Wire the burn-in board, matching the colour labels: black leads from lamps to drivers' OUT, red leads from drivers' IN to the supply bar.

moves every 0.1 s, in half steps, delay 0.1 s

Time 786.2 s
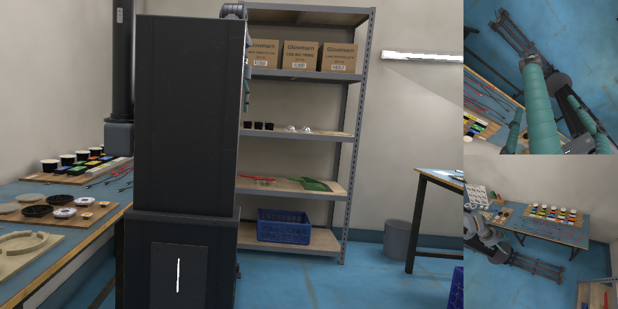C509 R504512604500600500600500495128e496430546

hold
B501500502
B504500506
B508500511
B512500517
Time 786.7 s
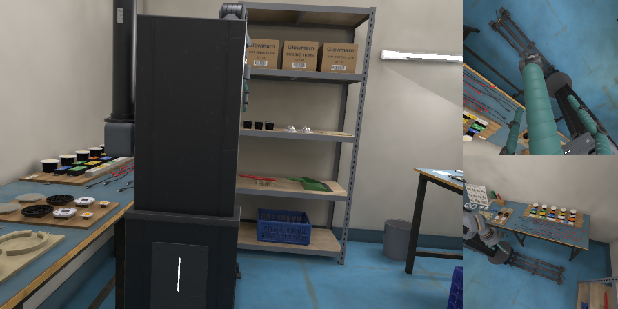C509 R502512606500600500600500497128e494430548

B516499523
B521499529
B525499534
B529498539
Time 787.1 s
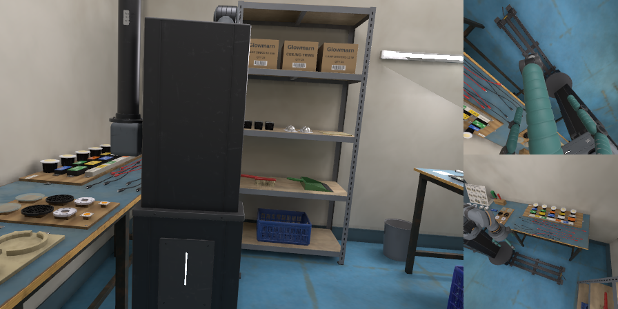C509 R490512616500600500600500505128e487430558

B533496543
B538494548
B542493553
B546490557
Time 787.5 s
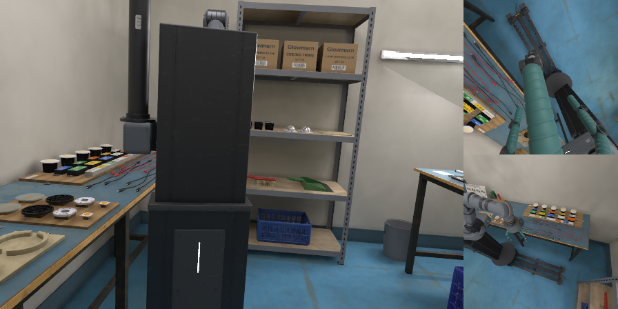C509 R472512631500600500598500518128e478430571

B550487561
B553484564
B556479566
B558475569
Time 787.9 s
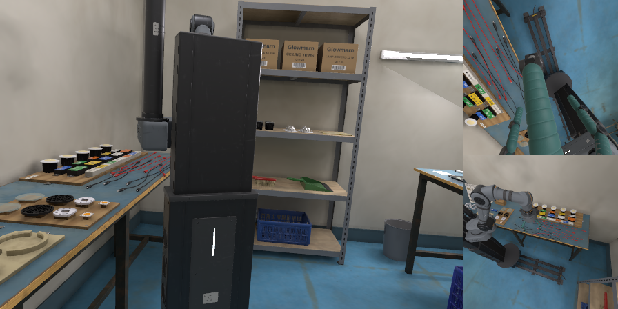C509 R442512653500600500592500539128e459430598

B559472571
B560467573
B559462574
B558458575
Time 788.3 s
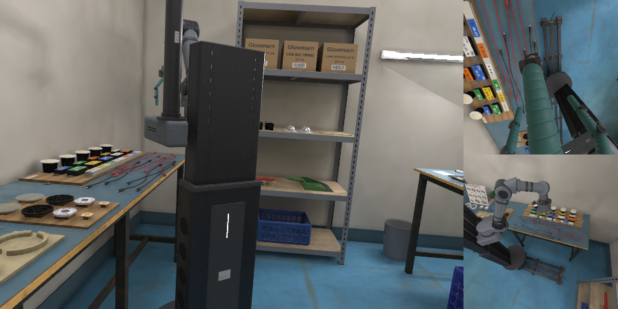C509 R412512671500600500581500558128e442430621

B557455576
B554451576
B551448576
B546447574
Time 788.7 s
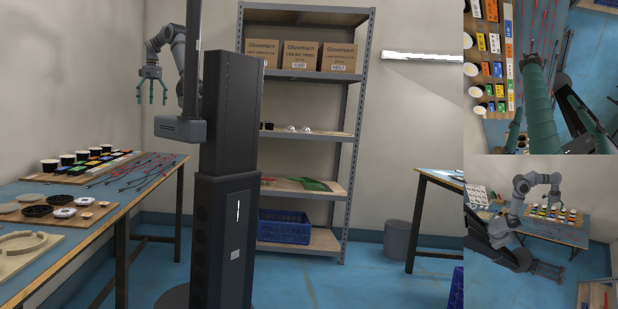C509 R389512683500600500567500574128e429430637

B542445574
B538445572
B533445570
B528446568
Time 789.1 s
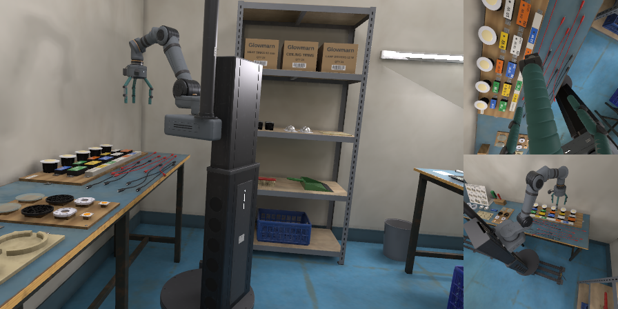C509 R365512690501600500547500588128e414430657

B524449565
B520451561
B515454557
B512458554
